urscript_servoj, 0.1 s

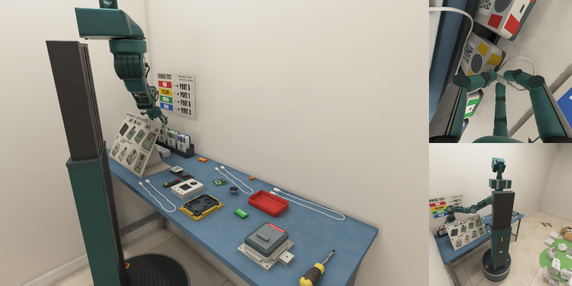R joints -80 52 49 5 -97 53, 241 606 986, 51 36 -78, 72 32 61, 13, tips 0 -16 151, 13 8 153, -12 7 152. Torso joints 745. Base. Camera 93 -1020 1404, 28 90 -33, 95 -30 0
servoj([-1.3988, 0.9059, 0.8515, 0.0884, -1.7011, 0.9189])
rq_move(232)
set_thumb([0.000, -0.016, 0.151])
set_index([0.013, 0.008, 0.153])
set_middle([-0.012, 0.007, 0.152])
set_torso([0.745])
set_base([0.000, 0.000, 0.0000])

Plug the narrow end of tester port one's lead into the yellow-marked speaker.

servoj([-1.3995, 0.9083, 0.8310, 0.0882, -1.6818, 0.9177])
rq_move(254)
set_index([0.008, 0.004, 0.151])
set_middle([-0.008, 0.005, 0.150])
set_base([0.000, 0.000, 0.0003])
